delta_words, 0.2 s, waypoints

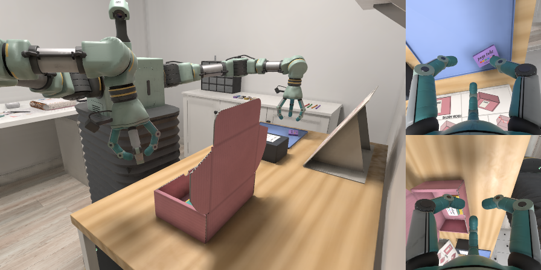R -154 254 538, 16 99 -2, -32 7 95, 35, tips 0 -25 133, 22 13 133, -22 13 133. L 426 296 1126, 0 100 0, 37 0 93, 69, tips 0 43 146, 36 -21 146, -36 -21 147. Base. Camera 396, 0 33 94, 100 -1 0

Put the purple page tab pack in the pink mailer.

R right 0 close 1t500499500i501500500m500500500 L right 26 down 17 away 35 ccw 1 open 1t500500500i500500500m500500500 B500500500
